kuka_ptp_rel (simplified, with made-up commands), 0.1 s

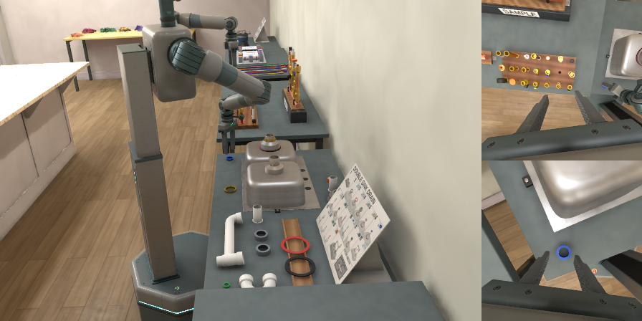R joints 60 -15 -116 80 -117 70 -22, 357 204 58, 0 0 -100, -78 -63 0, 63. L joints 117 75 -119 109 95 -85 -154, 505 500 427, 0 0 -100, -11 -99 0, 67. Torso joints 849. Base. Camera -315 -1858 984, 31 86 -42, 93 -35 -4

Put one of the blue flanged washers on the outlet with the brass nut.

R: PTP_REL {A1 0.04, A2 0.12, A3 0.00, A4 0.11, A5 -0.01, A6 -0.02, A7 0.00}
